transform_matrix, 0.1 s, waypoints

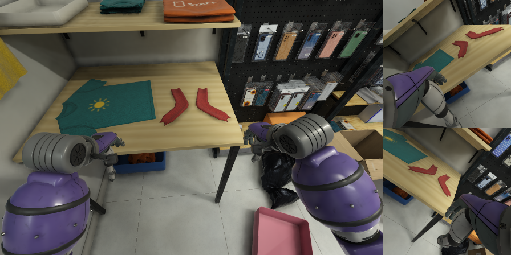R 437 -221 904, 0 0 -100, 100 0 0, 50, tips 15 14 125, 21 79 126, 4 79 125, -13 80 121. L 439 199 903, 0 0 -100, -100 0 0, 96, tips 15 12 123, 21 -106 124, 4 -106 125, -13 -107 122. Base. Head -5 48. Camera 152 -6 1346, 67 -6 -74, -9 -100 0
right matrix: 0.005 1.000 -0.003 0.437 1.000 -0.005 0.001 -0.221 0.001 -0.003 -1.000 0.904; gripper: 0.050; thumb: 0.015 0.014 0.125; index: 0.021 0.079 0.126; middle: 0.004 0.079 0.125; ring: -0.013 0.080 0.121
left matrix: 0.000 -1.000 -0.002 0.439 -1.000 0.000 -0.001 0.199 0.001 0.002 -1.000 0.903; gripper: 0.096; thumb: 0.015 0.012 0.123; index: 0.021 -0.106 0.124; middle: 0.004 -0.106 0.125; ring: -0.013 -0.107 0.122
base: 0.000 0.000 0.000
head: -0.086 0.838

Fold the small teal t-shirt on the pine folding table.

right matrix: 0.005 1.000 -0.003 0.437 1.000 -0.005 0.002 -0.221 0.002 -0.003 -1.000 0.904; gripper: 0.051; thumb: 0.015 0.013 0.124; ring: -0.013 0.079 0.122
left matrix: 0.001 -1.000 0.008 0.438 -1.000 -0.001 0.011 0.198 -0.011 -0.008 -1.000 0.903
base: 0.001 0.004 0.000
head: -0.089 0.836
